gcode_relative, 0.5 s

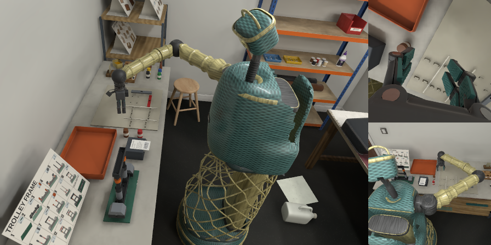R 726 -265 173, 0 1 -100, 22 -98 -1, 70. Base. Camera 399 1040 1223, -5 -75 -65, -99 -2 10

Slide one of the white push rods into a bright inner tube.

G91 G1 X16.1 Y-75.3 Z-56.8 A0.3 B0.3 C-11.2 S70.0
